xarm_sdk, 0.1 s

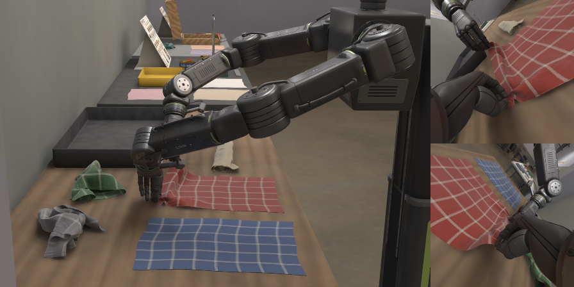R 549 -104 68, 11 0 -99, 0 100 0, 0, tips 14 37 102, 18 48 105, 3 47 105, -11 43 102, -23 45 92. L 590 75 11, 1 -4 -100, 0 100 -4, 2, tips 13 -37 101, 18 -50 104, 3 -52 103, -11 -51 102, -23 -52 92. Base. Camera 492 1520 570, -3 -96 -27, -100 3 1
right.set_servo_cartesian([549.0, -104.0, 68.4, -179.8, 6.1, -179.8])
right.set_gripper_position(0)
right.move_thumb(14.4, 36.9, 101.9)
right.move_index(17.7, 48.1, 105.0)
right.move_middle(3.4, 46.9, 104.8)
right.move_ring(-10.6, 42.9, 102.5)
right.move_little(-23.0, 44.5, 92.1)
left.set_servo_cartesian([590.3, 75.3, 11.4, -177.6, 0.3, -179.9])
left.set_gripper_position(17)
left.move_thumb(13.0, -36.8, 100.5)
left.move_index(17.6, -50.1, 104.1)
left.move_middle(3.5, -52.0, 103.5)
left.move_ring(-10.9, -51.1, 102.4)
left.move_little(-23.0, -52.5, 91.9)
base.move(0.0, 0.0, 0.0)

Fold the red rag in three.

right.set_servo_cartesian([548.8, -103.9, 68.5, -179.8, 6.1, -179.8])
right.move_thumb(14.6, 47.7, 97.1)
right.move_index(17.2, 38.8, 101.6)
right.move_middle(3.7, 42.7, 102.8)
right.move_ring(-10.6, 43.3, 102.5)
right.move_little(-23.1, 44.9, 92.1)
left.set_servo_cartesian([589.6, 73.5, 8.4, -177.7, 0.3, -179.9])
left.set_gripper_position(0)
left.move_thumb(14.4, -45.1, 96.9)
left.move_index(17.6, -43.1, 102.1)
left.move_middle(3.5, -49.7, 103.5)
left.move_ring(-10.9, -49.1, 102.4)
left.move_little(-23.0, -50.8, 91.9)
base.move(-0.2, -0.1, 0.0)
